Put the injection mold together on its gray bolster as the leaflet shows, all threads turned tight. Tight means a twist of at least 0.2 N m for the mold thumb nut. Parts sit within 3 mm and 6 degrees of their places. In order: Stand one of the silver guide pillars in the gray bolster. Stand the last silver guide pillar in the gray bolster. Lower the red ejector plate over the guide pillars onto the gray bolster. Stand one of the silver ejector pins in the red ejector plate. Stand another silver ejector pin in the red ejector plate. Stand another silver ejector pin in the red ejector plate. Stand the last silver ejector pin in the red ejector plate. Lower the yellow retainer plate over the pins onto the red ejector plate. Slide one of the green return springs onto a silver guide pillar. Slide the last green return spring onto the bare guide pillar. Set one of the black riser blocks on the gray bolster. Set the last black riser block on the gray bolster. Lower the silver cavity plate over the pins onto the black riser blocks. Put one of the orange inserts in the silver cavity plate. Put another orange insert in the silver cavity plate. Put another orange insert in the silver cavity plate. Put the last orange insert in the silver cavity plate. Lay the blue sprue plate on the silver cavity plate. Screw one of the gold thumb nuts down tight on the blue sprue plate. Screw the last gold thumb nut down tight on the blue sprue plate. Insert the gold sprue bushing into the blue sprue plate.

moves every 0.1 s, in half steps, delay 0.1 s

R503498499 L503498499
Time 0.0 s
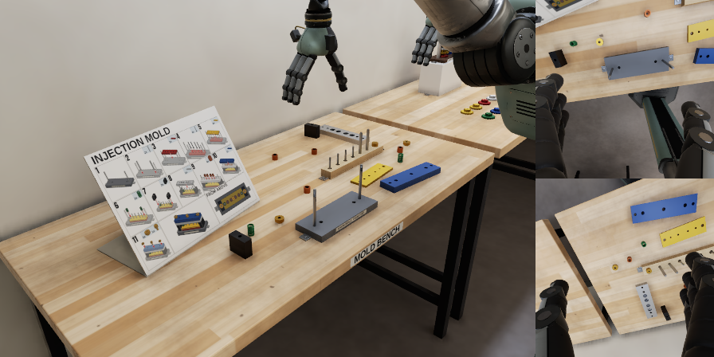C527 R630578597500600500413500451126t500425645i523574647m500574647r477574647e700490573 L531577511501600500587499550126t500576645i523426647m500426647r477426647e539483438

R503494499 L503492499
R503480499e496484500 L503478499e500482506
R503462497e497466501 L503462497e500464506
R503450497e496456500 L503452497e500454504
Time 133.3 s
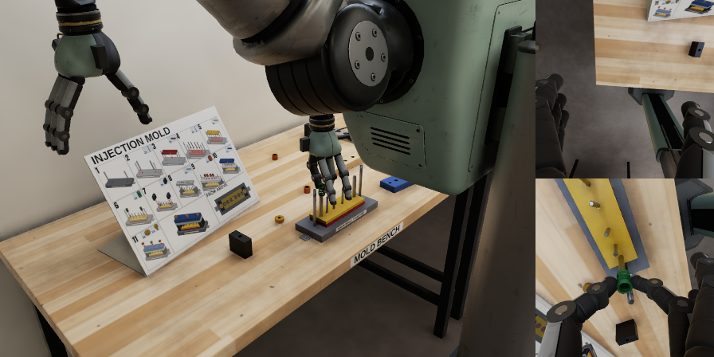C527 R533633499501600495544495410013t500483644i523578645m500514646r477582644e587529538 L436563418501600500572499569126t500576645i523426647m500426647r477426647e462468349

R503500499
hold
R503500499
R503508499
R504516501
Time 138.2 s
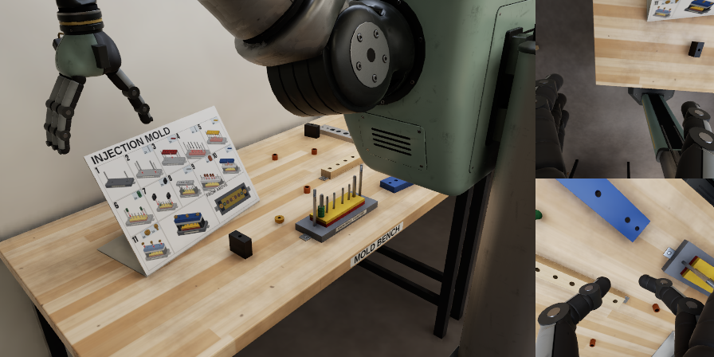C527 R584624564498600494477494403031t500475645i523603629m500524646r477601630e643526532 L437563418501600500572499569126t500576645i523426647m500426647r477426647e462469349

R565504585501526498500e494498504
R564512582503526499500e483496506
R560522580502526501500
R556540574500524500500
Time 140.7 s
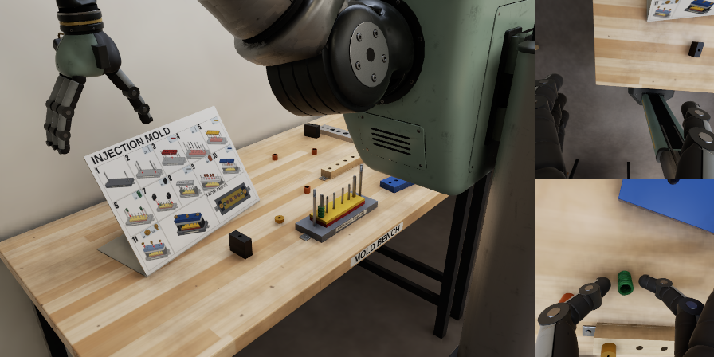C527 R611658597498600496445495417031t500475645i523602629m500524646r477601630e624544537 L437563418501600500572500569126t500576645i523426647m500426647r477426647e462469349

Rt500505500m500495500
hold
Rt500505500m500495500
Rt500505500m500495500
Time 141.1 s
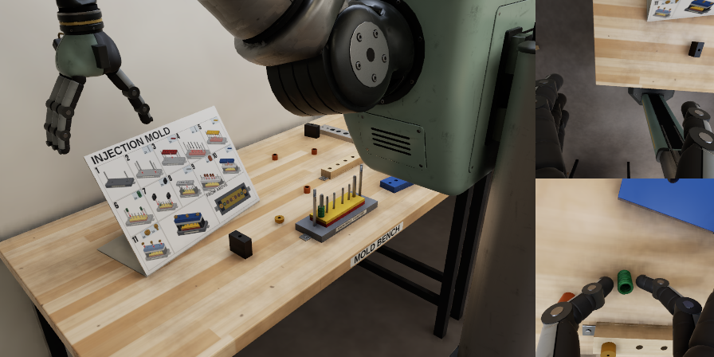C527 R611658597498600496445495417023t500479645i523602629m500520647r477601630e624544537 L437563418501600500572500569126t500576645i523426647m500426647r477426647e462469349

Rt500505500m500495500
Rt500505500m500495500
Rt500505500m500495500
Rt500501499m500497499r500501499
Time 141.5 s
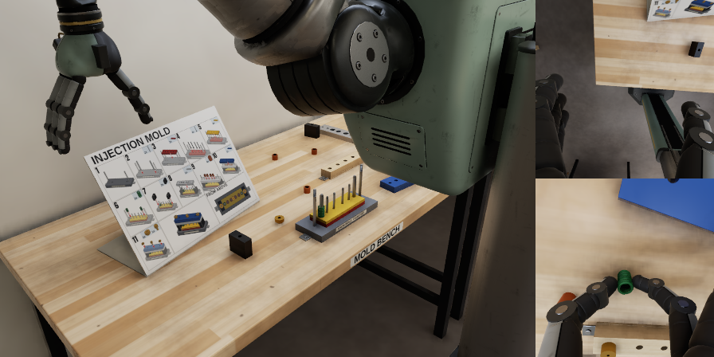C527 R611658597498600496445495417015t500483645i523602629m500516647r477601630e624544537 L437563418501600500572500569126t500576645i523426647m500426647r477426647e462469349

Rt500504498i500498501m500492497r500499500
Rt500507497i500494505m500487495r500496504
Ri500494505m500488495r500493505
Rt500508497i500494505m500488495r500494505
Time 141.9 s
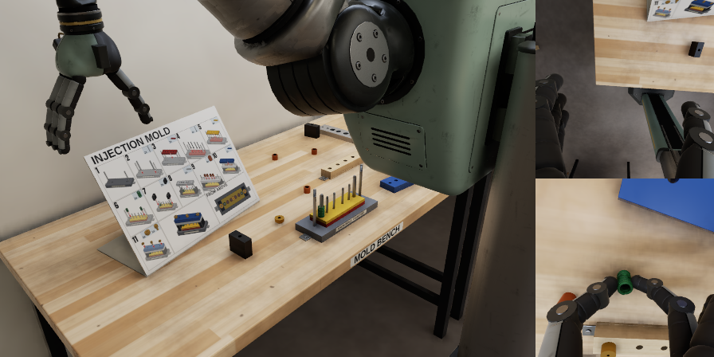C527 R611658597498600496445495417013t500483645i523599632m500514646r477597634e624544537 L437563418501600500572500569126t500576645i523426647m500426647r477426647e462469349

Ri500494505r500493505
Rt500509497i500493505r500493504
Ri500493505r500495504
Rr500495503
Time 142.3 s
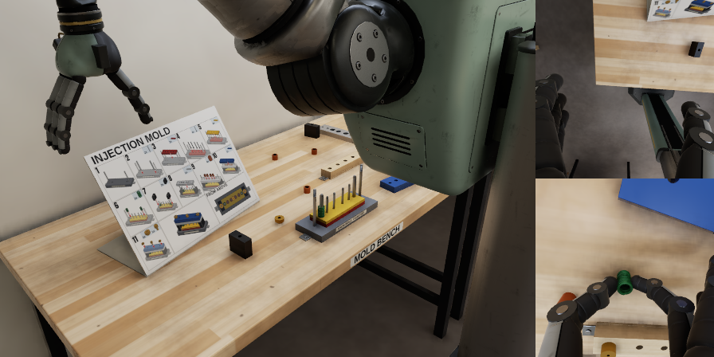C527 R611658597498600496445495417012t500484645i523591638m500514646r477588640e624544537 L437563418501600500572500569126t500576645i523426647m500426647r477426647e462469349

Rt500508497i500496502r500494503
Ri500498501r500497502
R500496496i500498501r500497501
Ri500496502r500497501
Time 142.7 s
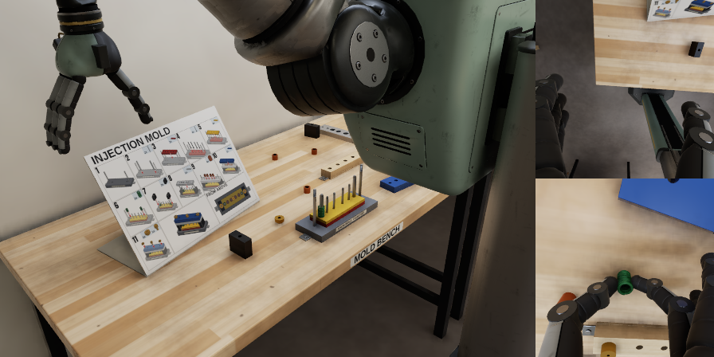C527 R611658597498600496445495417012t500484645i523587641m500514646r477584643e624544537 L437563418501600500572500569126t500576645i523426647m500426647r477426647e462469349

Rr500498501
Rr500497501
Ri500497502r500497501
hold
R498482495
R494456489500498500500i500500499r500499500
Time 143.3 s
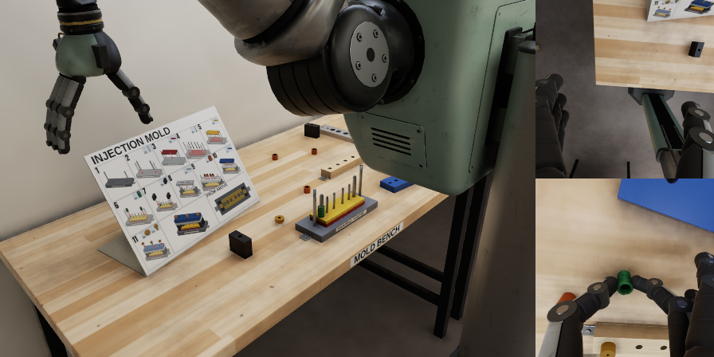C527 R611658597498600496445495417012t500484645i523581644m500514646r477578645e624544537 L437563418501600500572500569126t500576645i523426647m500426647r477426647e462469349

R485434472500490500500
R469426449500480500500i500500499
R455428430500474500500i500497501
R448438421500470500500e542462487
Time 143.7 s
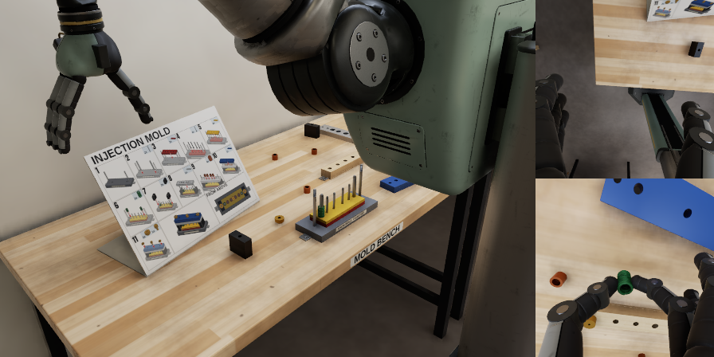C527 R605644590498600496454495411012t500484645i523581644m500514646r477577645e634535535 L437563418501600500572500569126t500576645i523426647m500426647r477426647e462469349

R443450417500468500500
R442458414498466499500
R440462413498466499500
R441462411500466500500
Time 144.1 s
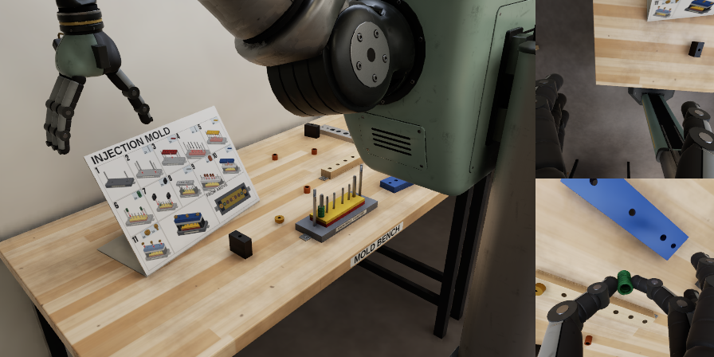C527 R592634572499600496477496403012t500484645i523578645m500514646r477577645e642529532 L437563418501600500572500569126t500576645i523426647m500426647r477426647e462469349

R441464411500466500500
R442464410498464499500e482484508
R441466411497466501500e474482511
R440466413497466501500e462486513
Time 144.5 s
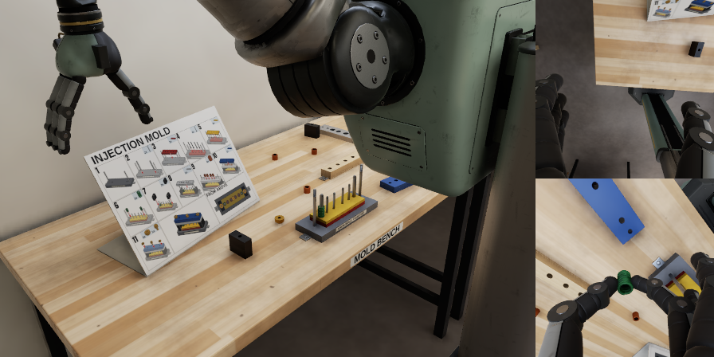C527 R579626553501600496503496400012t500484645i523578645m500514646r477577645e642527532 L437563418501600500572500569126t500576645i523426647m500426647r477426647e462469349

R439470411498466499500e452482517
R440476409498464499500
R441490411497466501500
R442514414497466501500
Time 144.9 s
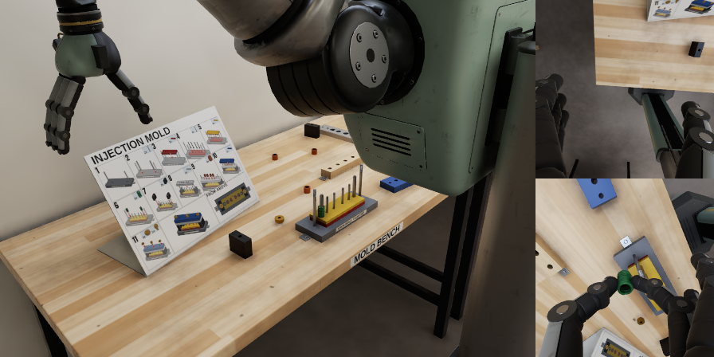C527 R565621534502600495530495405012t500484645i523578645m500514646r477577645e633523535 L437563418501600500572500569126t500576645i523426647m500426647r477426647e462469349

R457534435497474501500
R479546466
R496540490500498500500
R503518499
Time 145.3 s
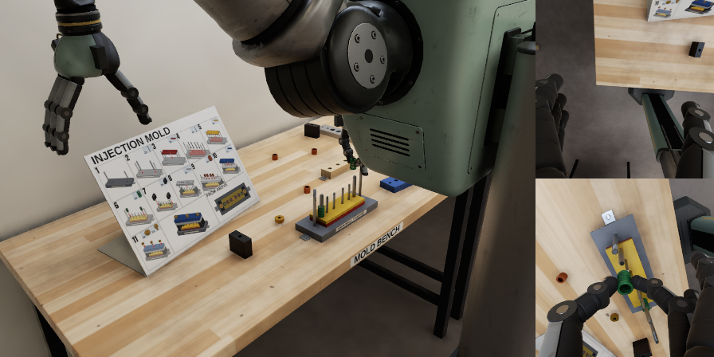C527 R557629522503600494543494410012t500484645i523578645m500514646r477577645e620525539 L436563418501600500572499569126t500576645i523426647m500426647r477426647e462469349

hold
R503498499499500502500
hold
hold
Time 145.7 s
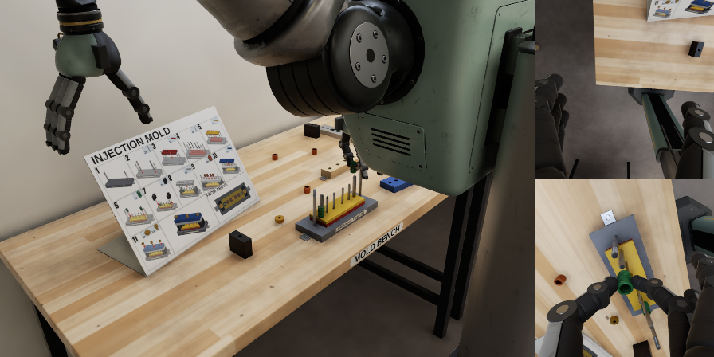C527 R557630523502600494544494410012t500484645i523578645m500514646r477577645e620526539 L437563418501600500572499569126t500576645i523426647m500426647r477426647e462469349

hold
hold
R502500501
hold
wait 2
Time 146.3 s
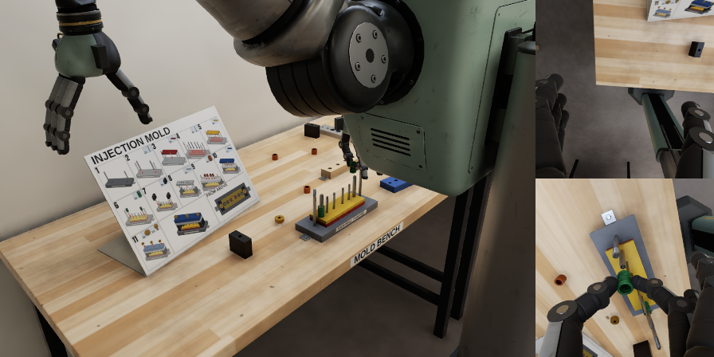C527 R557630523502600494544494410012t500484645i523578645m500514646r477577645e620526539 L437563418501600500572499569126t500576645i523426647m500426647r477426647e462469349

R508506501
R513514505
R509512504e500500500
R504508501
